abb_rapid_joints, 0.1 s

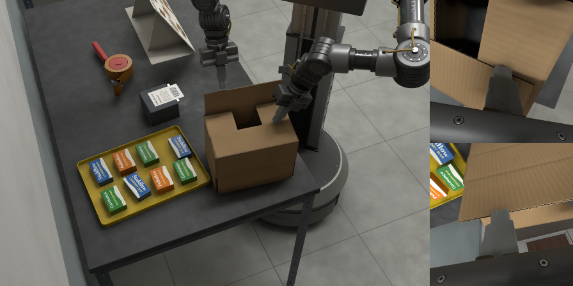R joints 108 33 -119 129 -53 -18 -36, 477 -172 303, 30 22 -93, -59 81 0, 0. L joints 78 18 -97 111 -61 -29 30, 474 11 209, 25 -34 -91, -53 74 -42, 0. Torso joints 874. Base. Camera 1554 242 1397, -59 -24 -77, -36 93 -2
T_ROB_R: MoveAbsJ [108.0,33.1,-119.4,128.7,-52.9,-17.9,-36.0], vmax, fine, tool0;
T_ROB_R: g_MoveTo 0.0;
T_ROB_L: MoveAbsJ [78.2,17.6,-97.5,110.7,-61.5,-29.0,30.5], vmax, fine, tool0;
T_ROB_L: g_MoveTo 0.0;
Set_torso [873.9];
Set_base [0.0,0.0,0.0];

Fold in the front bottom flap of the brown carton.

T_ROB_R: MoveAbsJ [106.4,33.4,-119.8,128.2,-52.3,-19.5,-37.3], vmax, fine, tool0;
T_ROB_L: MoveAbsJ [78.1,17.3,-97.6,110.4,-61.5,-29.0,30.5], vmax, fine, tool0;
